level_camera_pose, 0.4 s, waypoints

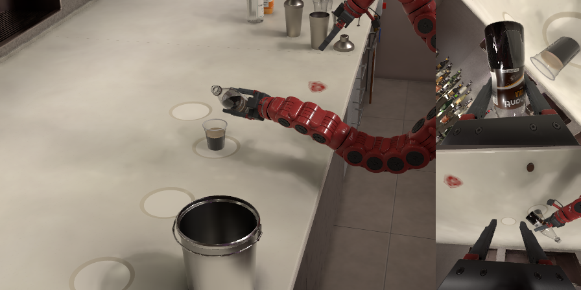R 307 725 1923, -53 82 23, -40 0 -92, 52. L -2 871 1839, -75 11 65, -34 79 -52, 59. Camera 1028, -2 49 87, 100 5 0
R577681731447582523460500408052 L499718710425511565466579448059

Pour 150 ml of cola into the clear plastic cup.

R577681731447582522461499408052 L494710685417513554466566432055
